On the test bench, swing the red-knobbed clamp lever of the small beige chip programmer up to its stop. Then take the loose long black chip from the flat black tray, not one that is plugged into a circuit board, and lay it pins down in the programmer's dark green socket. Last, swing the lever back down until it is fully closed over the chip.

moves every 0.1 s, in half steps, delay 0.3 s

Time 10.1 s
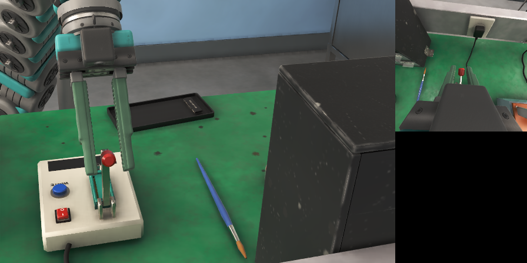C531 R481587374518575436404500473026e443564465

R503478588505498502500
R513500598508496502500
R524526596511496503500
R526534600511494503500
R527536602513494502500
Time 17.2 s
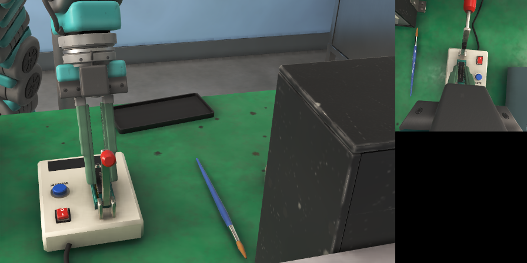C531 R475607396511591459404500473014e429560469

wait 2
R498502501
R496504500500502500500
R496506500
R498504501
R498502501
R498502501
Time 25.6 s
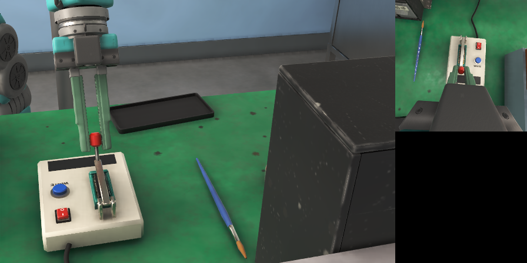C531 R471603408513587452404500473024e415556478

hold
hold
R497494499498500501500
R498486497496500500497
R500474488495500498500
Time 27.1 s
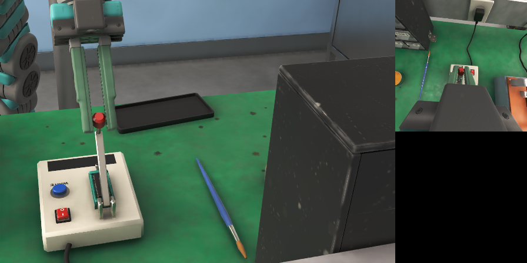C531 R477585388517576438404500473015e429556474

R507510459497500499506
R503510473
R502506483
R500504491e520512491
R500502496500500500512e516510496
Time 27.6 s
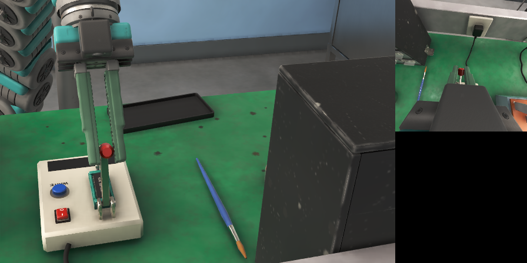C531 R481587375517574435404500474014e440562466

hold
hold
hold
hold
hold
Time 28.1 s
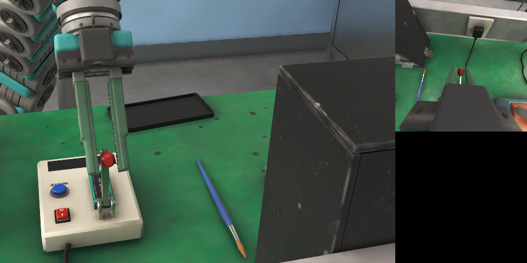C531 R481587373517574436404500474026e442563465

R494506517505500502500
R490516535511500503500
R484520550515500503500
R483524555518500504500
R485520547515500503500
R490514531511500503500
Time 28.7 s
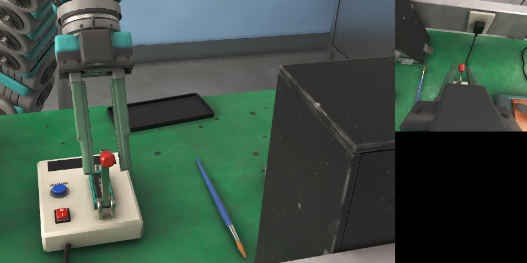C531 R480590378516578439403500474026e438561467

R495506516
hold
hold
hold
R503492485495500498497
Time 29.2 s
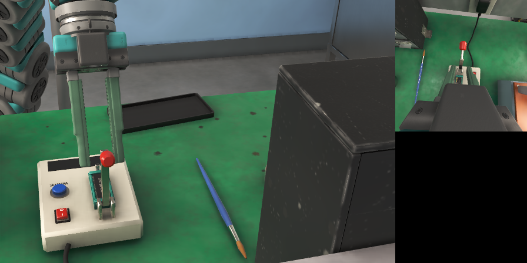C531 R477594387514584447403500474026e435560469

R507482468489500497500
R510476456486500496500
R511470450484500495500
R507474459484500495500
R505482472487500498500
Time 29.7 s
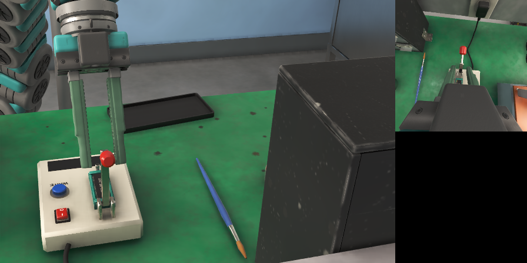C531 R479592382515581443404500474023e439561467

R499488487
R500494496497500499500
R498496501
R498498501499500498488
R498498501
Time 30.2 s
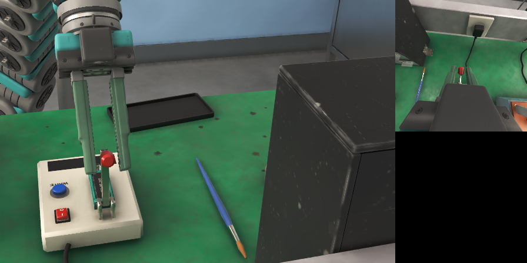C531 R481588374517575436404499474023e442563465

hold
hold
hold
hold
hold
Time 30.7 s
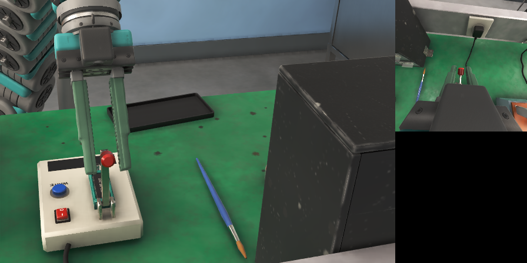C531 R481587374517574436404500474016e441563466

hold
R496494509
R493492520
R491488533
R486488545
R484492557504500500500
R481500568508500502500
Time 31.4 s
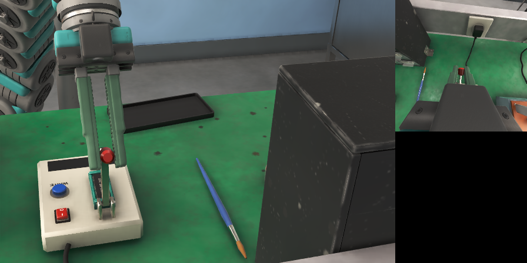C531 R480586376517574435404500474014e437560468

R479512573511500503500
R479524573514500504500
R481536568515498503500e459494516
R482542558515498503500e461500508
R487546546514500504500e474504503
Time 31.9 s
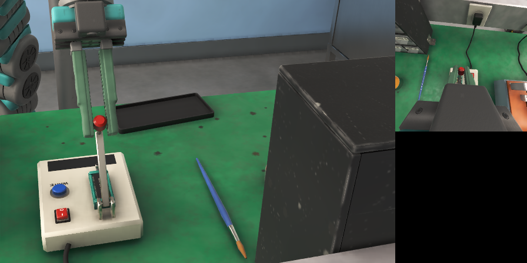C531 R475587393516578439403499474015e424554478

R490546535514500504500
R491542525511500503500
R494532515508500502500
R496522509505500502500
R497516506
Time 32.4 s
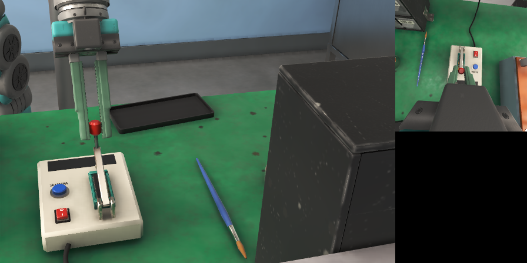C531 R472600407514585449404500474015e416556479

R497508504
R498502501502500499512
hold
R498500501
hold
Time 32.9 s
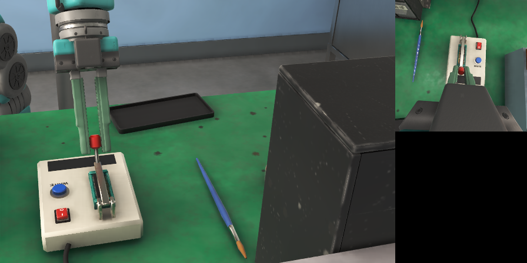C531 R471605408513586451403500474014e415556478

hold
hold
R495476512500500500523
R492450523
R488428536
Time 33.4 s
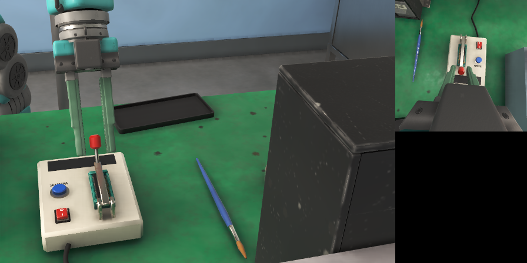C531 R471605408513587452403500474026e415556478

R486420545
R488428541
R492448527
R496474514
hold
